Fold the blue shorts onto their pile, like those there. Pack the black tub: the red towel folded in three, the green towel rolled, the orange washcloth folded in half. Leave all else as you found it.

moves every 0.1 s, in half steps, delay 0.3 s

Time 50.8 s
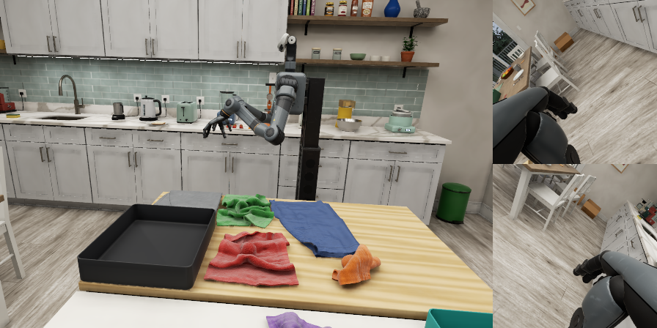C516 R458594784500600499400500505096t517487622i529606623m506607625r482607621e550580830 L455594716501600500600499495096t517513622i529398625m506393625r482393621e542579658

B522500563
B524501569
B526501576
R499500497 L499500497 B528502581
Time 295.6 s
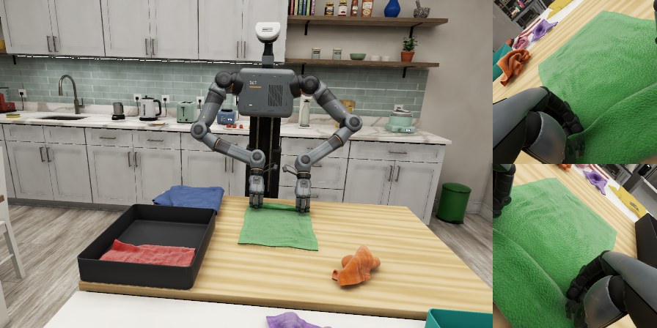C516 R521646582501599510493510401002t518542620i525560623m506562624r486561621e444575645 L566648577500599511507489599005t517460620i525440623m506437623r486439621e636558641

R501500503m500497499 L501502503m500503499r500502500
Rm500497499r500498500 Lt501493498i500506499m500504499r500502500
Rt501505498i500495498m500496499r500498500
Lr500501500
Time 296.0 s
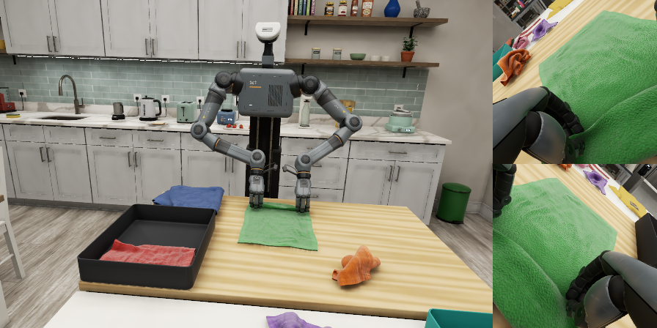C516 R521646583501599510493510401000t518543620i524558623m506560624r486558621e444575646 L566648578500599511507489599004t518460621i525440624m506439624r486441621e636558641

Rt501506498m500496499 Lt501491497m500504499r500502500
Ri500496499 Li500506498
hold
Rr500499500
Rm500496499
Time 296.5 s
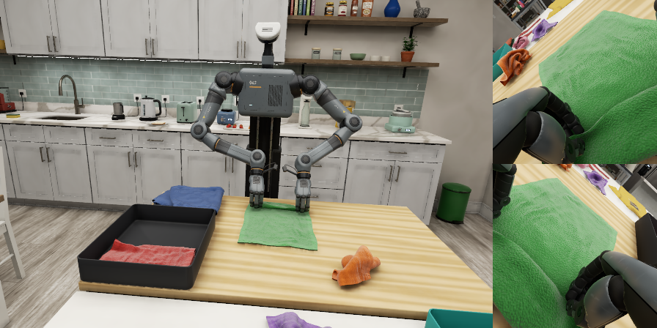C516 R521646583501599510493510401000t518544620i524555623m506559624r487555621e444575646 L566648578500599511507489599003t517460621i525441624m506440624r487444621e636558641

Ri500496499
hold
Rt501506498r500499500
hold
Rt501507498i500496499
Rm500496498
Ri500495498m500495498r500499500
Rt501507497
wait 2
R498496503502500501500 L500496504
R499492506 L499490506501502498500
R500490507502500501500 L499488509
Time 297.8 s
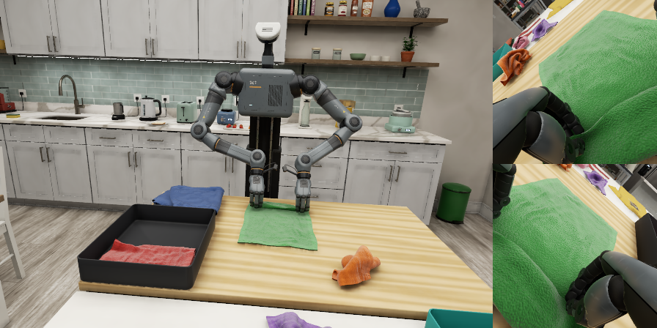C516 R521646583501599510493510401000t518544621i524554623m506558624r487553621e444575646 L566648578500599511507489599003t517460621i525441624m506440624r487444621e636558641

R501490510502500501500 L501488510503500499500
R500490512504500500500 L502490513
R501492514 L501492514503500499500
R502496517503500499500 L502496517504500500500t501490497i499507498
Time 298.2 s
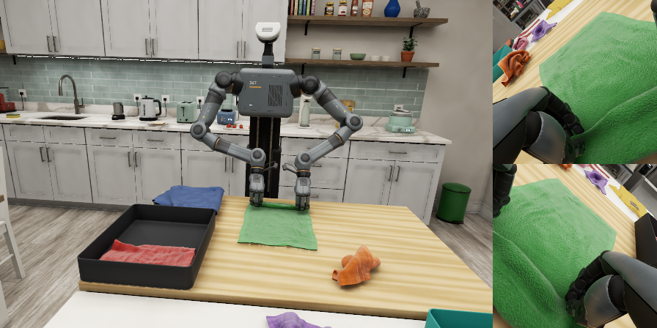C516 R521644585500599512493512401000t518545621i524554623m506557624r487553621e444575646 L566646580501599512508488599003t517460621i525441624m506441624r487444621e637557642

R502496520503500499500 L501498519504500500500r500501500
R501496519504500500500 L501496519504500500500m500504499
R501496519504500500500 L501496519e506492497
R503498518504500500500 L502498517504500500500t501490496r500501500e506492497
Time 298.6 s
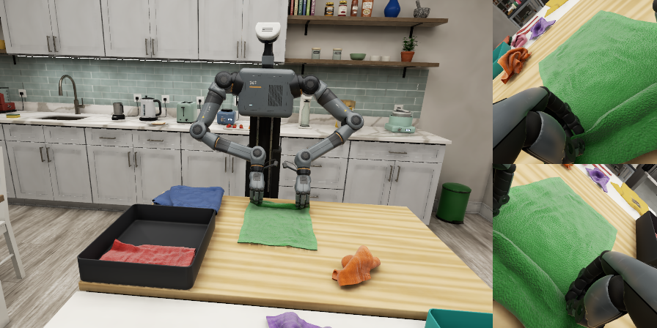C516 R521643588501599514493514401000t518545621i524554623m506557624r487553621e443575648 L566644583501599514507486599003t517460622i525441624m506440624r487444621e639556643

R502498520504500500500 L502498517505500499500t501489496i499508497m500505498
R501498519505500499500 L502500517505500499500
R501500519505500499500 L501500519504502500500
R502500517504500500500 L501500519504500500500
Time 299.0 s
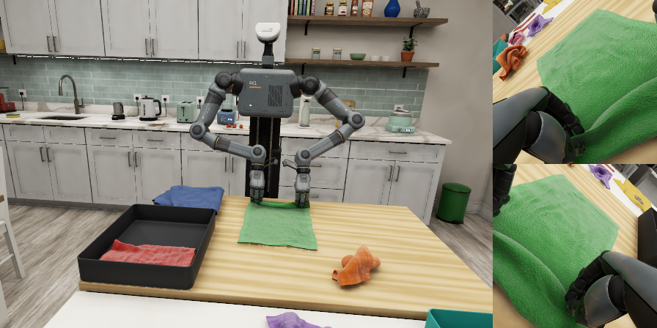C516 R521642592501598518492518402000t518545621i524554623m506557624r487553621e442575649 L567644587502598518507482598003t517460622i525441624m506441624r487446621e640554643

R502500517506500501500e498498499 L502500517505500499500
R502502517507500500500e497498498 L501502514505500499500
R501502514 L500502512504500500500
R501502510503500499500 L499502509504500500500
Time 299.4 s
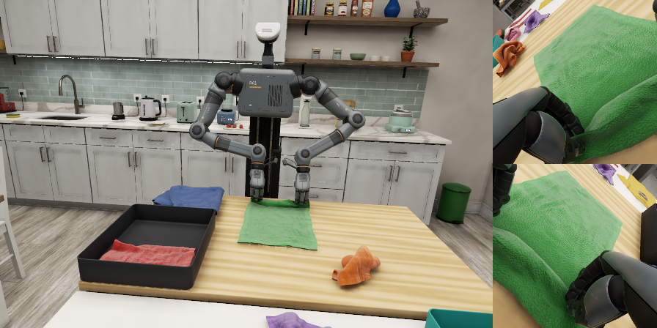C516 R522642596501598521493521403000t518545621i524554623m506557624r487553621e442575650 L567644591502598521508479597002t517460622i525442624m506441624r487446621e641554644

R500500507503500499500 L500500507
hold
hold
hold
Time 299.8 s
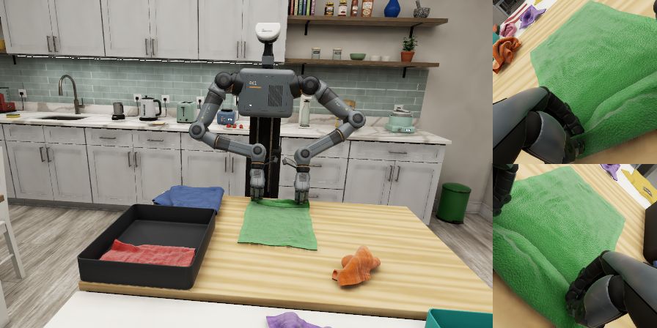C516 R522643599501597524493524403000t518545621i524555623m506557624r487553621e442575651 L567644593502597524508476597002t517460622i525442624m506441624r487446621e641553644

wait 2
R501496503 L501498503
R500492507 L501494503
R501490510 L501490505
R502488508 L501488505502498501500
R501486505 L500486504
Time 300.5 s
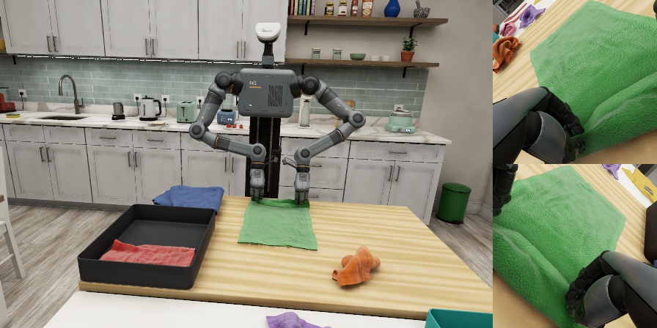C516 R522642599502597524493524403000t517545621i524555623m506557624r487553621e441575651 L567644594502597524508476597002t517460622i525442624m506441624r487446621e641553644

R501486503 L500486500
R500486500 L499488497501500498500
R499488497 L499488497503500499500
R498488496503500499500 L499488497504500500500
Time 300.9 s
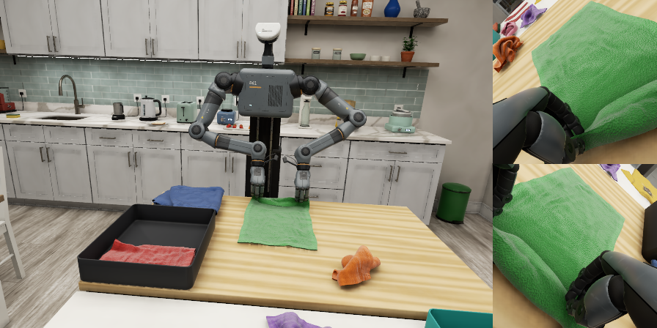C516 R522640601502597524493524403000t518545621i524555623m506557624r487553621e441575652 L567641594501597524507476597002t517460622i525442624m506441624r487446621e643552645

R499490497504500500500 L500488496504500500500
R501492498504500500500 L499490495503500499500
R501494498 L500494496503500499500
R499496497
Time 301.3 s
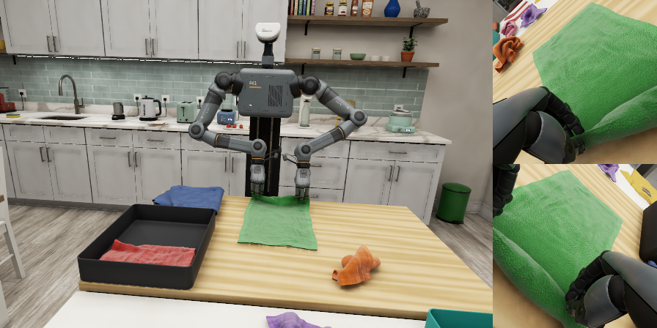C516 R522637601502597525493526404000t518545621i524555623m506557624r487553621e441575651 L567639594502596526507473596002t517460622i525442624m506441624r487446621e643550644

L500498500
hold
hold
hold
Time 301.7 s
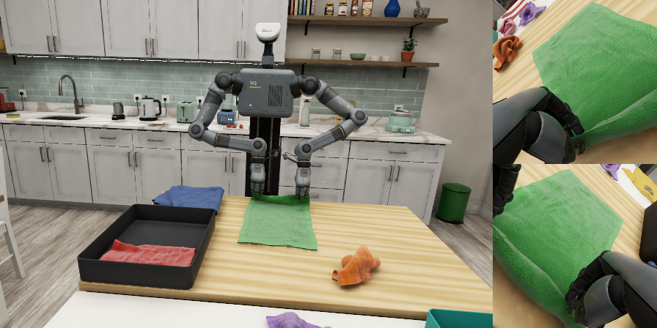C516 R522636600502596527493527404000t518545621i524555623m506557624r487553621e441575651 L567637593502596528507472596002t517460622i525442624m506441624r487446621e643550643

hold
R501500503504500500500 L499500502503500499500
R501500503508500498500 L499502502505500499500
R501500503510500499500 L499502502509500501500
R501502503512500500500 L501502503512500500500
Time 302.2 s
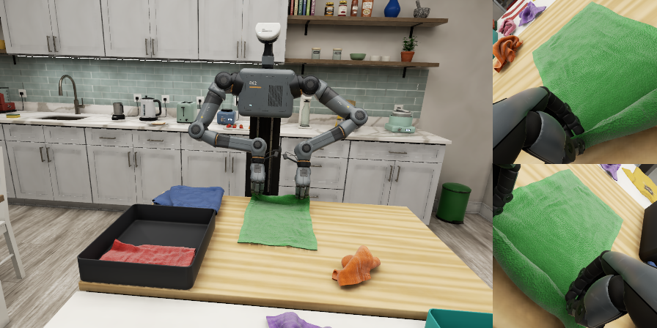C516 R522636600502596528493528404000t518545621i524555623m506557624r487553621e441575650 L567637593502596529507471596002t517460622i525442624m506441624r487446621e643550643

R501504503513500498500 L501502503513502498500
R499504502513500498500 L499504502513502498500
R499504502513500498500 L500506500512500500500
R500504500513500498500 L500504500512498500500
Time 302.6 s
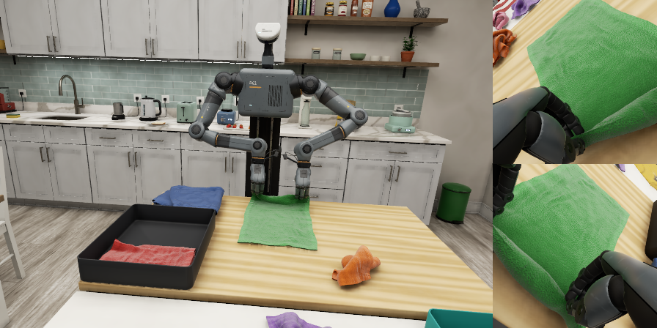C516 R522636601503593536493536407000t518545621i524555623m506556624r487553621e442575650 L567638594503593536507464593002t517460622i525442624m506441624r487446621e642550640

R500506500512500500500 L500506500513500498500e495496481
R500508500512500500500 L500508500513500498500
R501510498514500499500 L501508498513500498500
R501510498514500499500e507498483 L501510498514500499500
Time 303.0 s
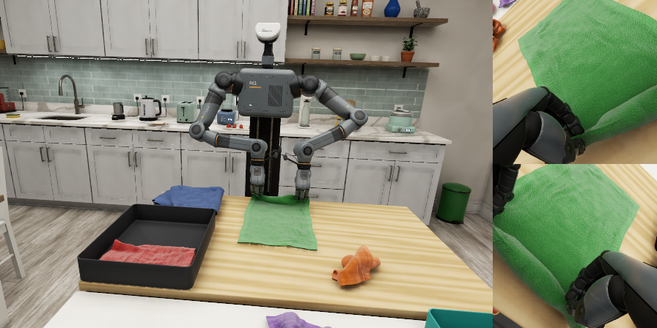C516 R522637602504589545493545411000t518545621i524555623m506556624r487553621e443575648 L567639595503590544507456589002t517460622i525442624m506441624r487446621e641550637

R499510497513500498500 L499510497514500499500
R499510495512500500500 L499510495512500500500
R499508490509500501500 L499508490507500500500
R499508486 L500508484505500499500
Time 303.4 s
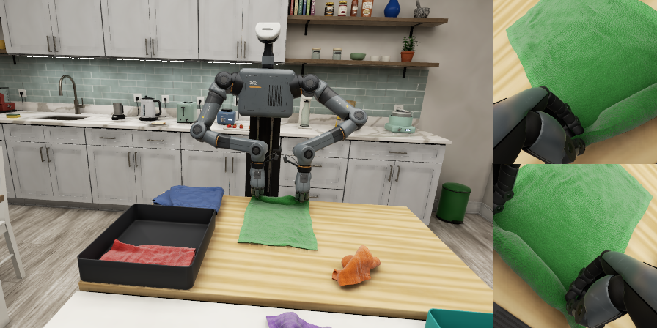C516 R522639602504584553494554416000t518545621i524555623m506556624r487553621e444575646 L567641595504585553507447584002t517460622i525442624m506441624r487446621e639551633

R497510477503500499500 L500508477
R497510473 L498508471
R498508476 L496508475
R499506481 L498506480
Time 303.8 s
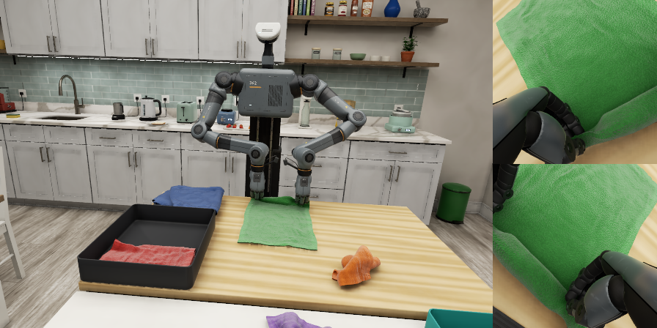C516 R522641599504582557494558418000t518545621i524555623m506556624r487553621e446575643 L567643592505582557506443582002t517460622i525442624m506442624r487446621e636552630

L499502490
R499500497
hold
hold
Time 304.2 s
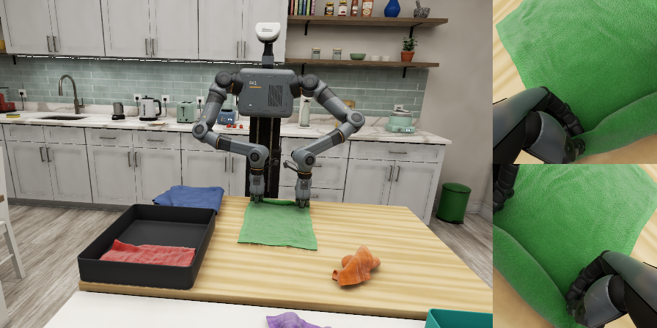C516 R522643595504582558494558419000t517545621i524555623m506556624r487553621e448574641 L566644587505582557506443582002t517460622i525442624m506442624r487446621e634553628

R500502496 L501502498
R499502490498500499500 L500502493
R499502486497500501500 L500502488497500501500
R497502485497500501500 L501502487
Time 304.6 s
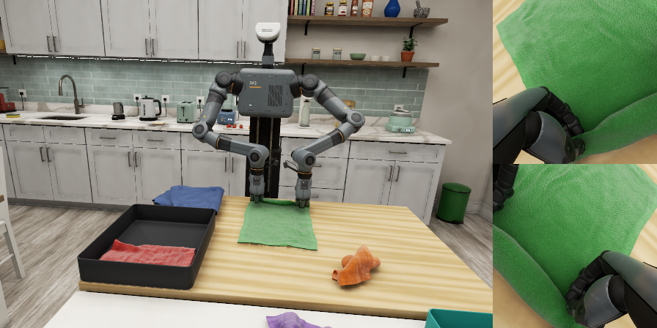C516 R522643594504582558494558419000t517545621i524555623m506556624r487553621e448574641 L566644587505582557506443582002t517460622i525442624m506442624r487446621e634553628

R499502486496500500500 L500502488497500501500
R498502487 L497500489
R499500490497500501500 L498500492497500501500
R500500493 L499500495
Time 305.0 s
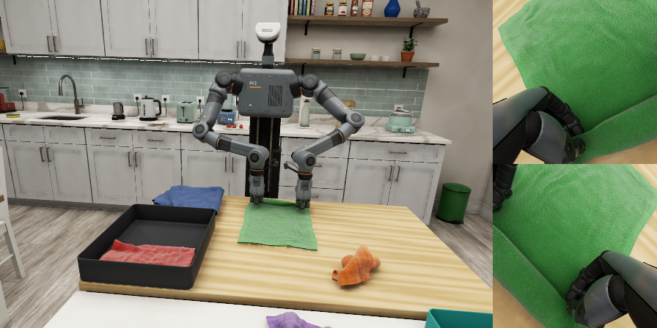C516 R521643591504583556494556417000t518545621i524555623m506556624r487553621e448574640 L566645585504583556506444583002t517460622i525442624m506441624r487446621e634553628

hold
hold
L500500500
hold
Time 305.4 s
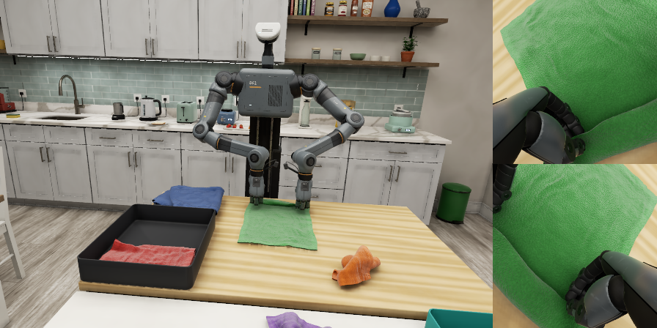C516 R521643590504584555494555417000t518545621i524555623m506556624r487553621e449574639 L566645583504584555506445583002t517460622i525442624m506441624r487446621e633554627

R498500499t501506498
R499500497497500501500t501504499i500496499m500498499
R499502495496500500500i500497499 L499500497497500501500t501489496
R500502493496500500500t500501500i500499500m500499500r500502500 L500502496493498500500t501493498i500505499m500503499r500499500
R498504492493502500500t500494501i500502500m500502500r500505500 L500502496491498499500t500501500i500499500m500499500r500495500
R501502491490502501500t500488502i501507501m500506501r499508500 L499500497491500499500t500508501i500496500m500496500r499492500
R500502493490500501500t500490502i500504501m500504501 L499500497490500501500i500497500m500497500r499494500
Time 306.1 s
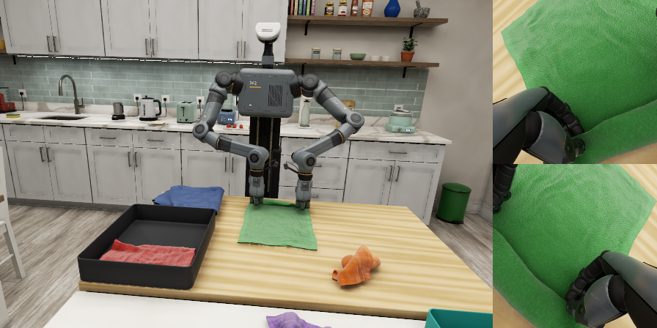C516 R521644588504585553494553415000t517544621i524555623m506556624r487553621e449574639 L566645582503585553506447585003t517461622i525442624m506441624r487446621e633554628

R500500493488498500500t500489502i501508501m500507501r499508500 L500500496490500501500t500511501i501494500m500494500r499493500
R500500493488500500500t500496500i500503500m500503500r500504500 L499498495488500500500t500505501i500497501m500497501r500497500
R500500493487500502500t500493500i501507500m500507500r499507500 L499498495486500501500t500506500i501494500m500494500r499494500
R499500495486500501500t500498500i500501500m500501500r500501500 L500500496486500501500t500502500i500497500m500498500r500497500
